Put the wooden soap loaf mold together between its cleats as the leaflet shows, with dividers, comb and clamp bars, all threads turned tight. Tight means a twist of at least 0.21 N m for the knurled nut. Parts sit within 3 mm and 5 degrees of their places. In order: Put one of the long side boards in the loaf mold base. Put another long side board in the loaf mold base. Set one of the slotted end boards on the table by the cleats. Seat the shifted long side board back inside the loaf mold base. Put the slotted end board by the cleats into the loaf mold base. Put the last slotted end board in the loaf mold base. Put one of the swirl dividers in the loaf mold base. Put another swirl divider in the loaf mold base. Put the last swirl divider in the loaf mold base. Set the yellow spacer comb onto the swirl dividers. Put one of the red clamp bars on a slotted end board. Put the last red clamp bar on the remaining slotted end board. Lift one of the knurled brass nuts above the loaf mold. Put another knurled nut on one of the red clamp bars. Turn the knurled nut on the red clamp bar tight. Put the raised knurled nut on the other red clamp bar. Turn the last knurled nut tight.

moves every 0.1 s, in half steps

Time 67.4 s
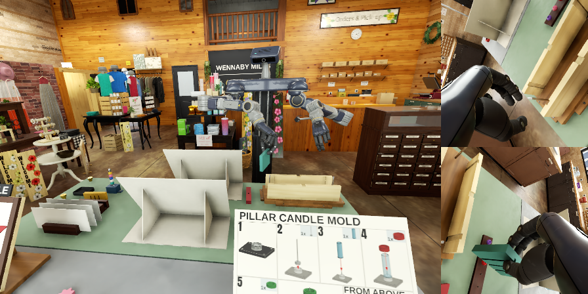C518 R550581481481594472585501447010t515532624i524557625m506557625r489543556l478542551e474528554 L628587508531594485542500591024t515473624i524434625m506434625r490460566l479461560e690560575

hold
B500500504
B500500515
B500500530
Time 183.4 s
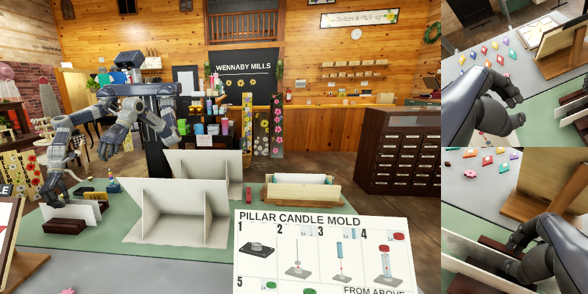C518 R323620442534594496487500401013t515533625i524561625m506561625r490540566l479539559e271551538 L379569444467594505514500599013t515467625i524439625m506439626r490460566l478461560e427569523

R501514504
hold
R500500503
Rt500505500i500496500m500495500
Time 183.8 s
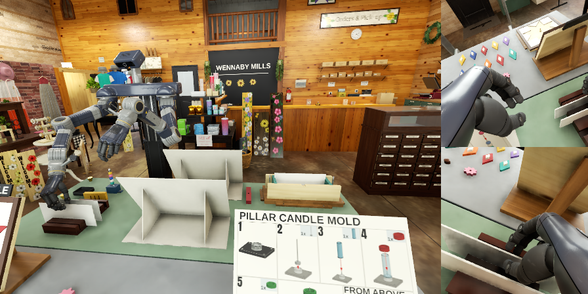C518 R323622442534594496487500401013t515533625i524561625m506561625r490540566l479539559e272553538 L379568444467594505514500599013t515467625i524439625m506439626r490460566l478461560e427569523

Rt500506500
Ri500495500m500495500
Rt500505500i500495500m500494500
Rt500505500i500495500m500495500
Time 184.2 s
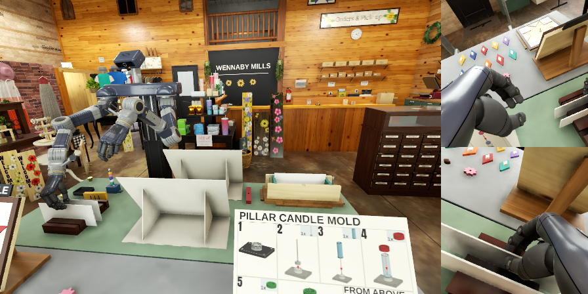C518 R323622442534594496487500401002t515538625i524556625m506555626r490540566l479539559e272553538 L379569444467594505514500599013t515467625i524439625m506439626r490460566l478461560e427569523

Rt500503500i500495500m500498500
Rt501510496i499497498m500496497
Rt503525489i497491495m499489493r500500497l500500498
Rt505537479i496484491m498483489l501500497
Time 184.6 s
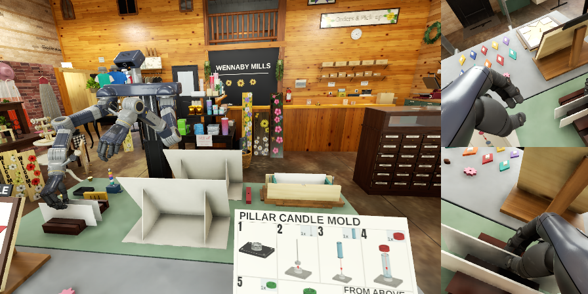C518 R323622442534594496487500401000t515540624i524554625m506554625r490540565l479539559e272553538 L379569444467594505514500599013t515467625i524439625m506439626r490460566l478461560e427569523

Rt506538478i496482491m498481488r500500497
Rr500500497l501501497
Rr500500497
Ri497481491l500500498
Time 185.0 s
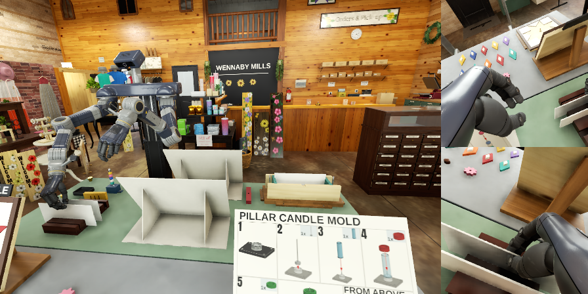C518 R323622442534594496487500401000t514542624i520554625m506553625r490540561l479540555e272553538 L379568444467594505514500599013t515467625i524439625m506439626r490460566l478461560e427569523

Rr500500497l500500498
hold
R501494504i496482492r500501497l500501498
R501478504e502484493
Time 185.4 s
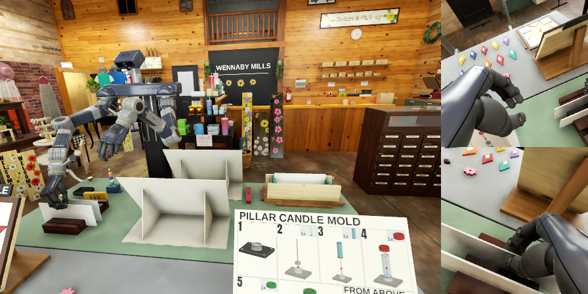C518 R323622442534594495487500401000t515542624i524553625m506553625r490540559l479540553e272552538 L379569444467594505514500599013t515467625i524439625m506439626r490460566l478461560e427569523

R500460503 L500496503
R500438503r499501499l500501499 L500480503
R498424504 L499464501500498500500
R498414504e489456497 L490458498
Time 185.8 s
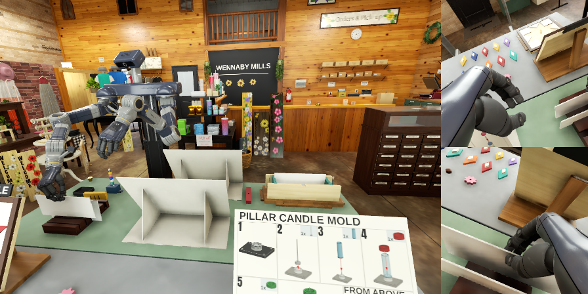C518 R323610442534594495487500401000t515541624i524553625m506553625r490542557l478541552e268545538 L379565444466594505513500599013t515467625i524439625m506439626r490460566l478461560e427567522

R500412506t505537479i496482491r500501499l500501499e490454498 L481464491
R497414511e484458506 L466492477
R489418521e475460515 L450524467
R479422536499500499500i500480490e461460525 L438548462
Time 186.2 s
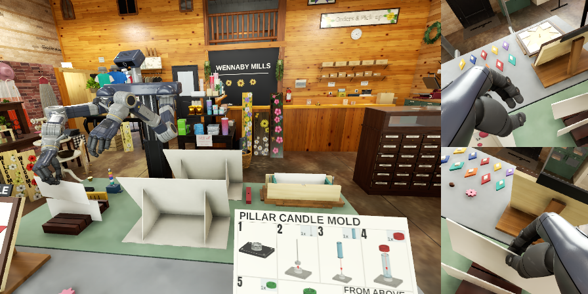C518 R322592445534594495487500401000t515542624i518554625m506552625r490542556l478542551e264535539 L372563439467594505513499599013t515467625i524439625m506439626r490460566l478461560e422561519

R471424554e450460538 L432558462
R463428566499500499500e446460547 L429564470
R460430572t504537479m498483490r500501500e445460556 L427568480
R460436578497500500500 L428572493
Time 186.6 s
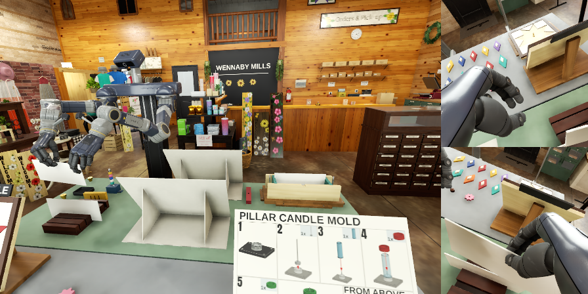C518 R315576457535593493487498401000t515542624i521554625m506552625r490543556l478542551e251525550 L357577431467594506513499599013t515467625i524439625m506439626r490460566l478461560e412562518

R459442579 L429572506
R456452582499500499500 L431572520
R454462586499498499500e454482583 L435572533
R453474590499498499500e458486590 L440568544
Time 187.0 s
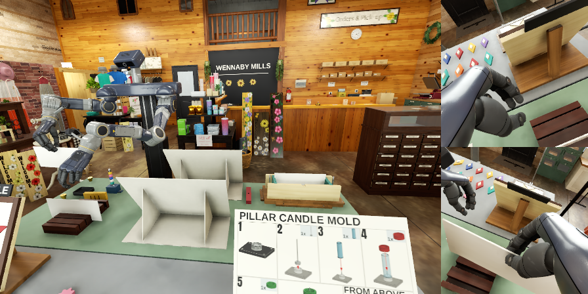C518 R305566475535593491486496401000t515542624i521554625m507552625r490543556l478542551e240520568 L341593435467594505513499599013t515467625i524439625m506439626r490460566l478461560e404568521

R451486591499500499500e462500595 L443564553
R453496590497500500500e468510598 L447560557
R456506585497500500500e475518597 L452556558
R465508568t503536479i498481491m497482489e484518580 L464544550
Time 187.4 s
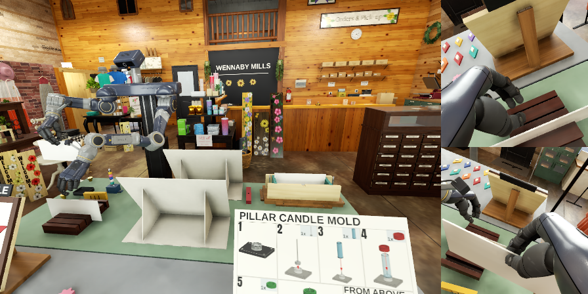C518 R293565494535593489486493401000t515542624i521554625m507552625r490543556l478542551e233521590 L329607446467594505513500599013t515467625i524439625m506439626r490460566l478461560e401577527

R477506549e492512556 L476532536
R490504525 L489516518
Ri496484492
hold
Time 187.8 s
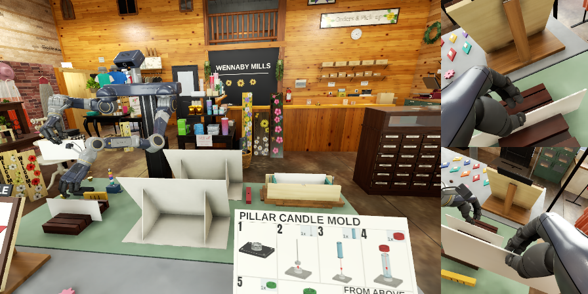C518 R290566500535593489486494401000t515542624i522553625m507553625r490543556l478542551e232522598 L325611451467594505513500599013t515467625i524439625m506439626r490460566l478461560e401580530

Rt503536479i497483491
Ri501478488
Rt503536479i499479489
Ri495487494m498481488
